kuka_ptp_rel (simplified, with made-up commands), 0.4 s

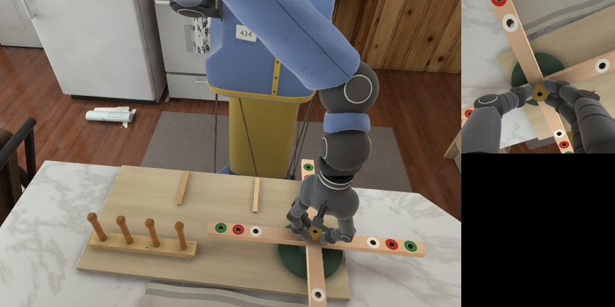R joints 129 -6 -129 96 -44 35 -56, 712 198 105, 0 0 -100, -36 -93 0, 17, tips 0 -20 175, 15 17 176, -15 22 177. Torso joints 650. Base. Camera 1133 89 764, -68 -13 -72, -19 98 0

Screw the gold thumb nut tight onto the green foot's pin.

PTP_REL {A1 -4.76, A2 2.99, A3 6.59, A4 -1.00, A5 -9.92, A6 -3.34, A7 41.05}
GRIP(2.4)
